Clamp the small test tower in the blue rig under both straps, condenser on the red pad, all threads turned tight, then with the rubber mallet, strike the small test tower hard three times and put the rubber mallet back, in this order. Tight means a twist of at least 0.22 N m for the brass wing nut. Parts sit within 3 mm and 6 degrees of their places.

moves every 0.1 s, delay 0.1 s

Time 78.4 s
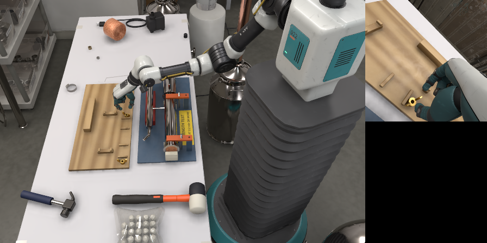C549 R438763499500600500402500478015t515526624i515568625m506543575r490540566l478539560e541705511

hold
R502498500
hold
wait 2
R500510502500499500500
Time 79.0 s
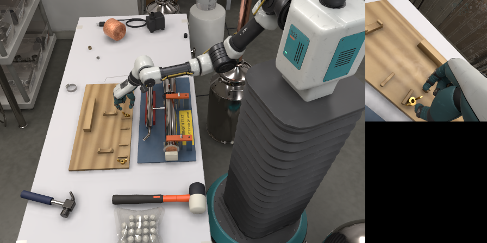C549 R439763500500600500402500478015t515526624i515568625m506543575r490540566l478539559e542705511

R499521503500497500500
R500526503500497500500
R500523501
R501517499
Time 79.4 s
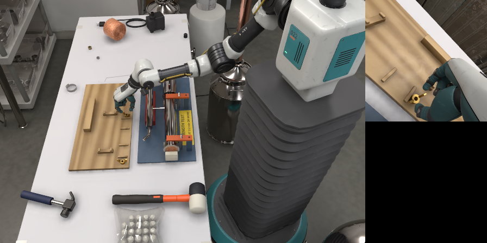C549 R438769501501600500403501476015t515526624i515568625m506543575r490540566l478539559e540705510

R501512498
R502505499
hold
hold
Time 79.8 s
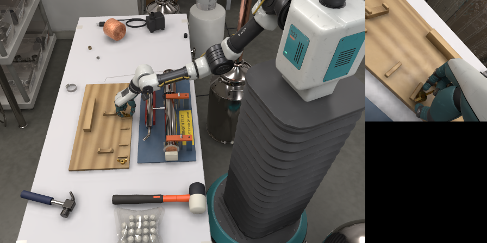C549 R438775501500600500403500475015t515526624i515568625m506543575r490540566l478539559e538704507

hold
Rt500504500i500496500
hold
Rt500504500i500496500
Rt500503500i500495500
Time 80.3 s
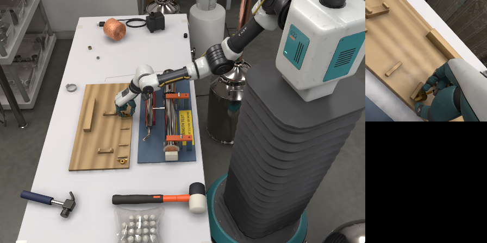C549 R438775501500600500403500475011t515528624i515566625m506543575r490540566l478539559e538705508

Rt500503500
Rt500503500i501495500
Rt500501500i500499500
Rt500503499i501496499m500500499r500500499
